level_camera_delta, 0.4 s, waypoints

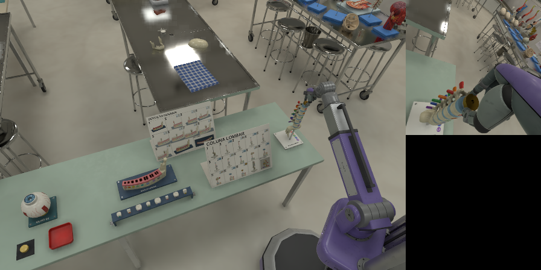R 641 1029 1136, -1 100 0, 9 0 100, 7, tips 15 29 121, 16 67 123, 6 35 84, -9 31 75, -18 32 67. Base. Camera 1390, 2 76 65, 100 -3 0

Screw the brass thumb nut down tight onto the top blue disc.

R501500501500606499493t503523491i503473492m501498494r500498494l501499494 B500500500
